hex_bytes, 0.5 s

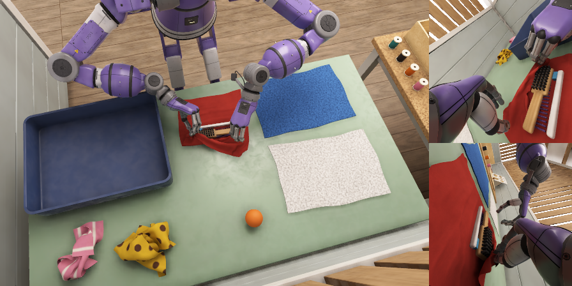R -74 983 439, 18 67 -72, 94 -32 -6, 0, tips 15 40 125, 21 50 126, 7 49 125, -13 47 122. L 95 968 429, 7 97 -25, 46 20 87, 33, tips 15 -22 124, 21 -71 125, 4 -71 126, -12 -72 121. Base. Camera 1040, 1 93 37, 100 -1 0

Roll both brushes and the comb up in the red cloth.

800800800800800800FFF80080080080080080080080080080080080077A7078B15C297F50CA79800800800800800800800800800800800800800800800
